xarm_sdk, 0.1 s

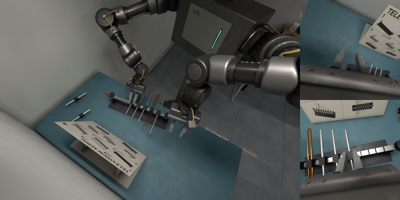R 475 -97 109, 51 28 -81, 49 -87 0, 18. L 491 241 311, 30 16 -94, 49 -87 0, 34. Base. Camera 745 313 861, -40 -39 -83, -77 63 8
right.set_servo_cartesian([475.4, -97.2, 108.6, 179.9, -35.4, 29.3])
right.set_gripper_position(140)
left.set_servo_cartesian([491.2, 241.0, 310.6, 179.7, -20.1, 29.5])
left.set_gripper_position(266)
base.move(0.0, 0.0, 0.0)

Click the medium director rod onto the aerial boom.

right.set_servo_cartesian([474.7, -97.5, 110.4, 180.1, -35.0, 29.2])
right.set_gripper_position(264)
left.set_servo_cartesian([490.7, 241.1, 310.6, 179.7, -20.1, 29.5])
